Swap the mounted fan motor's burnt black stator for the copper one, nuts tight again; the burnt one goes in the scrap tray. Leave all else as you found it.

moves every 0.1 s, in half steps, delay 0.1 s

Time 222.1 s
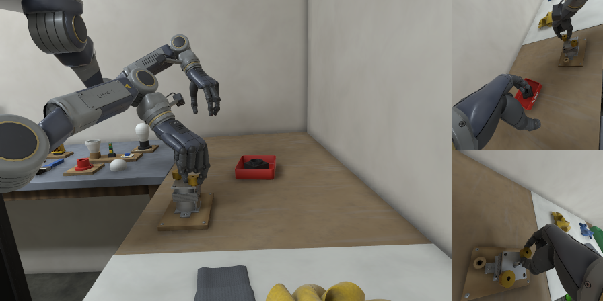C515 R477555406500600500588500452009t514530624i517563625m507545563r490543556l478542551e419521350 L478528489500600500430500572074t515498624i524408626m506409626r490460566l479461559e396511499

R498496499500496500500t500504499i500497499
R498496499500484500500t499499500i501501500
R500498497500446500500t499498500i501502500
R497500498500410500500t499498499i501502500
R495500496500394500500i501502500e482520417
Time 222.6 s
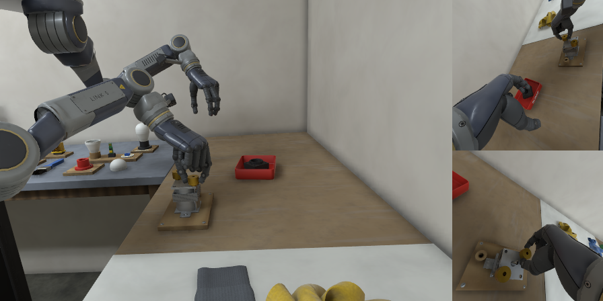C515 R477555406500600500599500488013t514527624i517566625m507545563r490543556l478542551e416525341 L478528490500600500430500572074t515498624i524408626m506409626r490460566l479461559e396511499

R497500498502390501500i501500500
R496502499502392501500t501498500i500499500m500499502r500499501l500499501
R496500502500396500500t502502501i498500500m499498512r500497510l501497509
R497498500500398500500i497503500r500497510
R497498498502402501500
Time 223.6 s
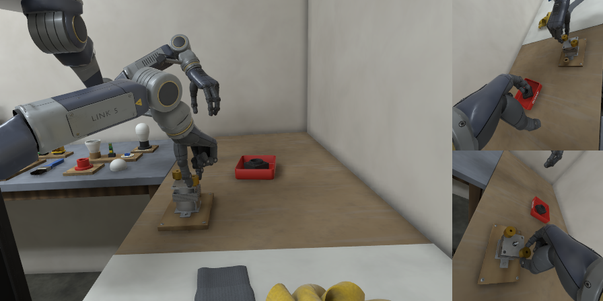C515 R477555406500600500541500591012t515529624i515569625m506543574r490540566l479539559e419521324 L478528489500600500430500572074t515498624i524408626m506409626r490460566l479461559e396511499

R497498500500512500500t502521493i502480494l501500497
R497498500500532500500i502483495m500500497r500500497
R497498500500554500500t503520493m500500497r500500497l501501498
R497498500500566500500m500500497l501500498
R497498500500568500500t505520493i502484495m500500497r500500497l500500498
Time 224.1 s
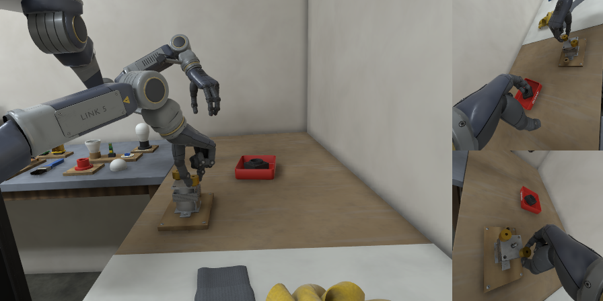C515 R477555406500600500571500570007t512532623i516565624m506543569r490540561l479540555e416524325 L478528489500600500430500572074t515498624i524408626m506409626r490460566l479461559e396511499

R497498500500570500500m500500497r500501497l500500498
R499498502500570497500
R499498502500570497500t506520494m500500497r500501498l500501498
R500496500500570500500
R500498500500570500500t507520493m500501497r500501498l500501498e517486549
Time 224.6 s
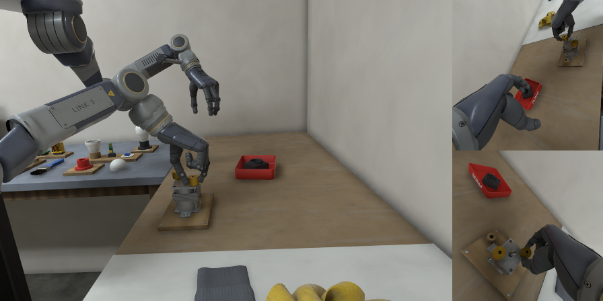C515 R477555406499600500599500512007t512531624i515564624m506543565r490541558l478540553e415526335 L478528489500600500430500572074t515498624i524408626m506409626r490460566l479461559e396511499

R500498500498568499500
R498496499498546499500
R500496500498520499500t509520493i502485495m500501499r500501499l500501499
hold
hold
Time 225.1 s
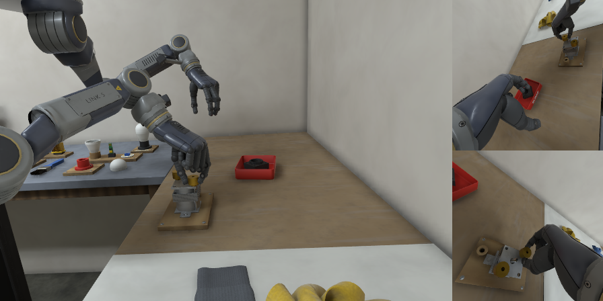C515 R477555406500600500598500479008t511531624i515564624m506545563r490542556l478542551e418524343 L478528489500600500430500572074t515498624i524408626m506409626r490460566l479461559e396511499

Rt508518494i502487496
R500494500t503508498i501495499
Rt500499500i500501500
R500490500t500498500i500502500
R498474499t500497500i500503500
R498458496t501501500i500500499
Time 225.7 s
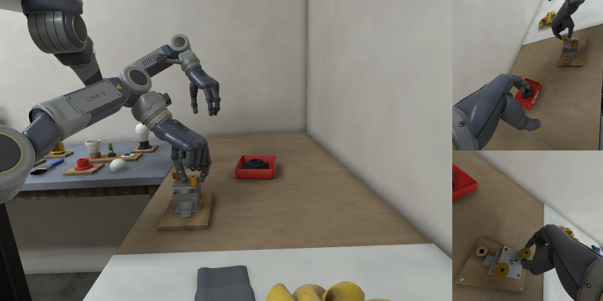C515 R477552406500600500598500479013t511528624i515566624m506545563r490542556l478542551e418523343 L478528490500600500430500572074t515498624i524408626m506409626r490460566l479461559e396511499

R502450484t500498500i500503500
R505450468t502487500i500513501m500499505r500499504l500500503
R511456445t503481500i500518501m500498507l501498505
R517464424i500513501m500499508r500498507l501497505e503500454
R519466415t502491500i500506500m500500506l501498505
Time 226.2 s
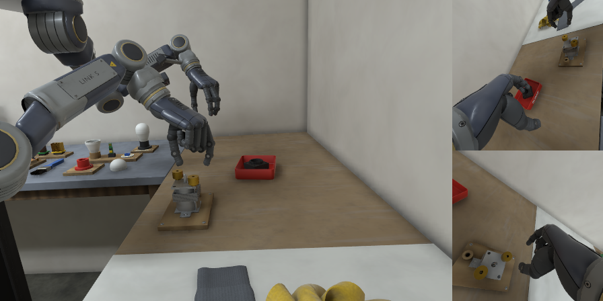C515 R480540395500600500598500478035t514512624i515582625m506543569r490541560l479540555e420522337 L478528490500600500430500572074t515498624i524408626m506409626r490460566l479461559e396511499

R519466413m500500505r500500504l500500503
R519466413i500501500r500500502l500500503
R520466414500500500500r500500502
R519466418r500500502
R517468424
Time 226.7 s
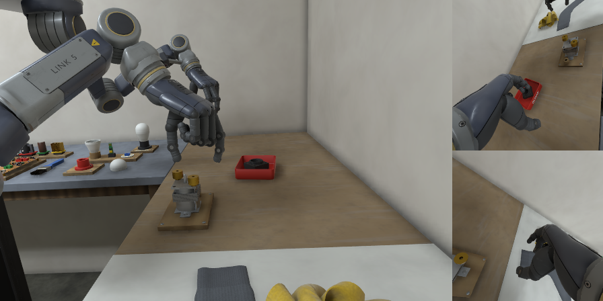C515 R486531371500600500598500479040t515509624i515584625m506543574r490540565l479539559e418522325 L478528489500600500430500572074t515498624i524408626m506409626r490460566l479461559e396511499

R512476440
R507482457e500492477
R502490478e502492484
hold
hold
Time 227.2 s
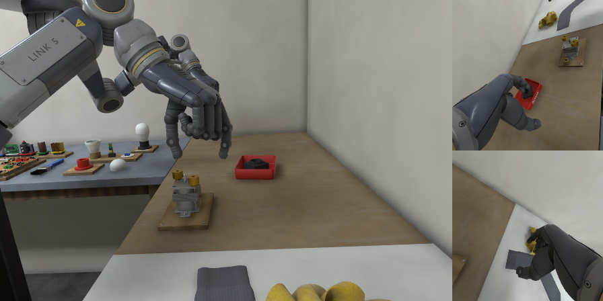C515 R488527361500600500598500479040t515509624i515584625m506543574r490541566l479539559e418521319 L478528489500600500430500572074t515498624i524408626m506409626r490460566l479461559e396511499

hold
hold
R497500498
hold
R498500499
